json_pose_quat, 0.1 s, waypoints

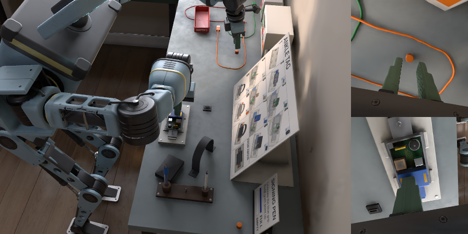R 436 -7 47, 0 0 -100, -100 -6 0, 0. L 599 400 50, 13 4 -99, 27 -96 0, 25. Base. Camera 616 -924 1054, -13 66 -74, 98 20 0
{"right": {"position": [0.436, -0.007, 0.047], "rotation": [0.000, -0.728, 0.686, 0.000], "gripper": 0.000}, "left": {"position": [0.599, 0.400, 0.050], "rotation": [0.011, -0.989, -0.133, -0.069], "gripper": 0.025}, "base": [0.000, 0.000, 0.000]}

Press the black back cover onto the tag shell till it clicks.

{"right": {"position": [0.436, -0.008, 0.058], "rotation": [0.001, -0.728, 0.685, 0.000]}, "left": {"rotation": [0.011, -0.989, -0.132, -0.070]}}
